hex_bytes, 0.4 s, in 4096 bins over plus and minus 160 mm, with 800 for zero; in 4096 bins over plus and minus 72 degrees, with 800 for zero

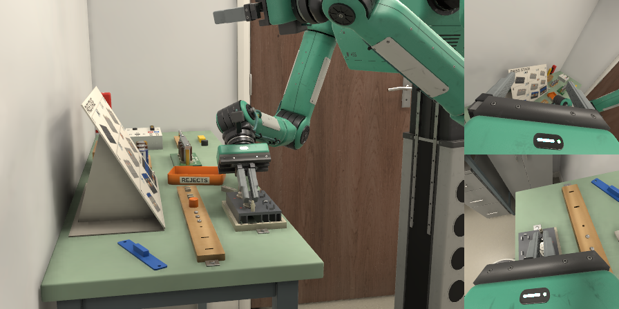R 35 325 1112, 13 67 -73, -98 0 -18, 8. L 22 -44 967, -73 7 68, 66 -18 72, 110. Base. Camera 388, 0 21 98, 100 1 0

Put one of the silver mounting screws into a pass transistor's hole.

7E580082B800800800EE1800800800800800800000800800800
